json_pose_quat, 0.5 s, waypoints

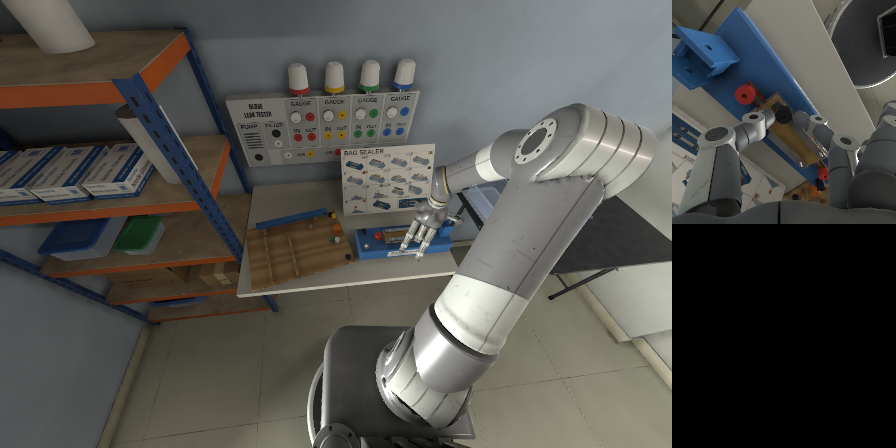R 547 -169 949, 0 0 -100, -83 55 0, 24, tips 0 -25 176, 30 125 157, 0 23 178, -30 123 158. Base. Camera 15 157 1683, 61 1 -79, 2 -100 0
{"arm": {"position": [0.547, -0.169, 0.949], "rotation": [0.001, -0.472, 0.882, 0.000], "gripper": 0.024, "thumb": [0.000, -0.025, 0.176], "index": [0.030, 0.125, 0.157], "middle": [0.000, 0.023, 0.178], "ring": [-0.030, 0.123, 0.158]}, "base": [0.000, 0.000, 0.000]}

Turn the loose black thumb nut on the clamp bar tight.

{"arm": {"rotation": [0.001, -0.034, 0.999, 0.000], "gripper": 0.004, "thumb": [0.000, -0.014, 0.173], "index": [0.030, 0.118, 0.162], "middle": [0.000, 0.007, 0.173], "ring": [-0.030, 0.119, 0.161]}}
